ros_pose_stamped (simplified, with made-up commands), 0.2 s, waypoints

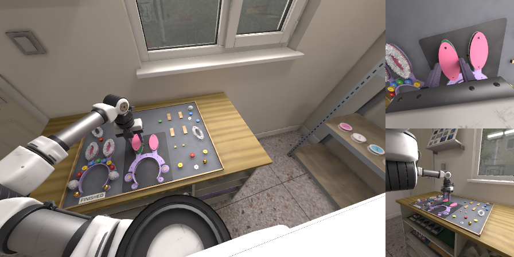R 695 142 56, 0 0 -100, -1 -100 0, 44. Base. Camera 245 -20 598, 63 -17 -75, -26 -96 0
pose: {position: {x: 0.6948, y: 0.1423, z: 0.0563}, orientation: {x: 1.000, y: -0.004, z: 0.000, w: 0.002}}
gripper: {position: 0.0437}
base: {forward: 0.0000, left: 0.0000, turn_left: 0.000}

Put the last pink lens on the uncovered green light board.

pose: {position: {x: 0.6945, y: 0.1438, z: 0.0556}, orientation: {x: 1.000, y: -0.004, z: -0.001, w: 0.001}}
gripper: {position: 0.0347}
base: {forward: 0.0001, left: 0.0000, turn_left: 0.000}
